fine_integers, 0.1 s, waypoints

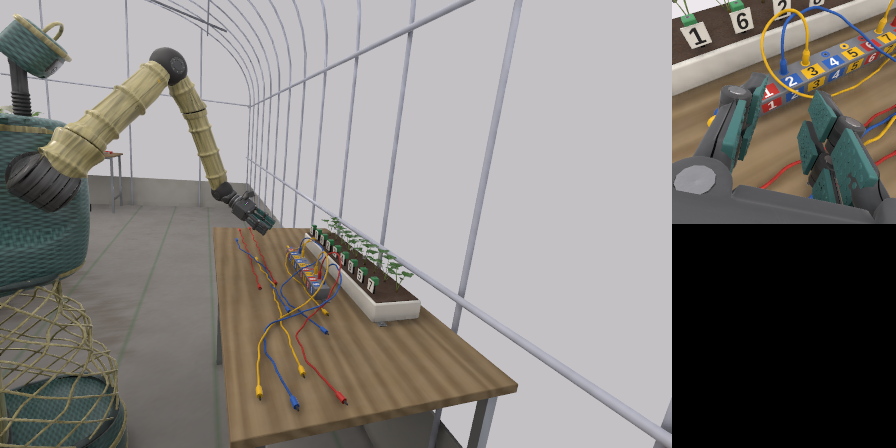R 757 -265 138, 52 -67 -53, -85 -44 -28, 40. Base. Camera -38 -1442 498, 70 68 -23, 71 -69 10
75741,-26519,13772,20584,-14715,13439,3989,0,0,0

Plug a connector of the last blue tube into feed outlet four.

75854,-20636,14034,20741,-17401,11066,4537,-68,0,4
